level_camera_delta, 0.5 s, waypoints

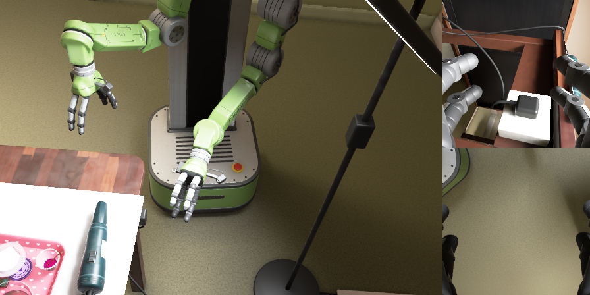R -308 1018 946, 5 98 -18, -49 -13 -86, 126, tips 18 -74 147, 18 74 147, -18 74 147, -18 -74 147. L -33 1063 656, -28 20 -94, -2 -98 -20, 75, tips 18 45 147, 18 -45 147, -18 -45 146, -18 46 147. Camera 1712, 6 77 64, 100 -7 0

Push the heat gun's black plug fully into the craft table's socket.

R498501501500500500500 L498500500500500500501t500500500i500500500m500500500r500499500
